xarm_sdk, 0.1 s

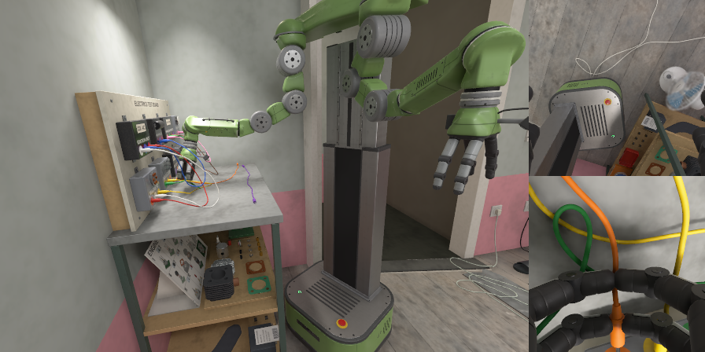R 539 -425 901, 35 12 -93, 48 83 29, 0, tips 18 -7 131, 18 5 132, -18 10 130, -18 -11 130. L 240 478 1019, 0 -1 -100, 99 -14 0, 126, tips 18 74 147, 18 -74 147, -18 -74 147, -18 74 147. Base. Camera 876 598 1199, -58 -76 -28, -78 62 -7
right.set_servo_cartesian([539.2, -425.3, 901.2, 162.8, 13.3, 146.0])
right.set_gripper_position(0)
right.move_thumb(18.2, -7.5, 131.4)
right.move_index(18.4, 5.0, 131.9)
right.move_middle(-18.4, 10.1, 129.6)
right.move_ring(-18.4, -10.6, 129.7)
left.set_servo_cartesian([239.7, 478.4, 1019.4, 180.0, 0.3, 81.8])
left.set_gripper_position(850)
left.move_thumb(18.4, 74.0, 146.6)
left.move_index(18.4, -74.0, 146.5)
left.move_middle(-18.4, -74.1, 146.5)
left.move_ring(-18.4, 74.1, 146.5)
base.move(0.0, 0.0, 0.0)

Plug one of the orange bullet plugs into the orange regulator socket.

right.set_servo_cartesian([545.9, -430.3, 903.2, 163.0, 13.4, 145.7])
right.move_thumb(18.3, 12.5, 115.1)
right.move_index(18.4, -23.7, 105.8)
right.move_middle(-18.4, -16.1, 109.6)
right.move_ring(-18.4, 15.8, 109.4)
left.set_servo_cartesian([240.4, 478.1, 1019.3, 180.1, 0.3, 81.8])
